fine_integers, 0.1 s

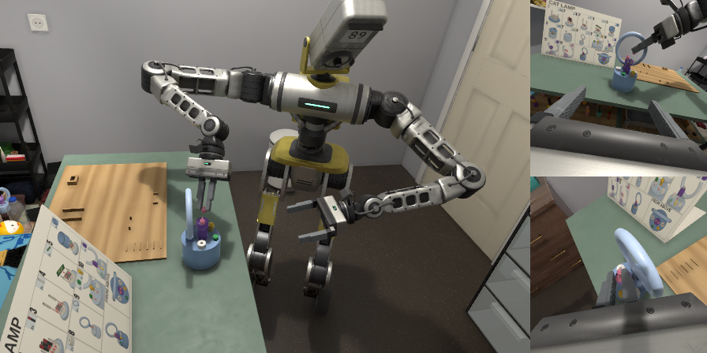R 478 -228 171, 70 10 -71, 7 -99 -8, 12. L 419 13 129, 40 -89 -21, -91 -41 -1, 110. Base. Camera 1208 40 798, -82 -13 -56, -22 97 9
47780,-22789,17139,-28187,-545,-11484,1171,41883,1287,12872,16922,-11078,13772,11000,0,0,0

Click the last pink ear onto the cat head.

47979,-23178,16190,-28508,-1965,-11780,36,41878,1268,12861,16921,-11084,13774,11000,5,1,1
